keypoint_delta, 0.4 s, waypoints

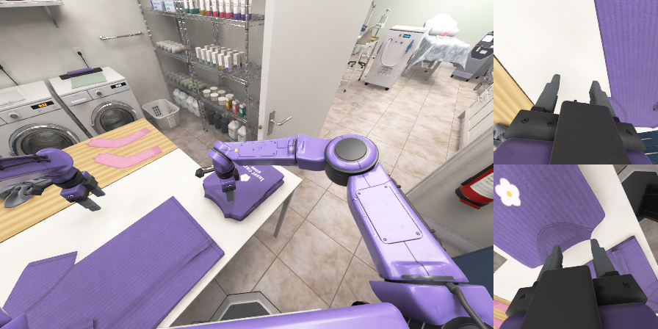R -75 563 375, 0 100 0, 30 0 -95, 53. L -582 563 335, 0 100 0, 30 0 -95, 55. Base. Camera 1526, 0 73 68, 100 0 0

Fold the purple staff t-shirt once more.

R499500500 L499500500 B571508638
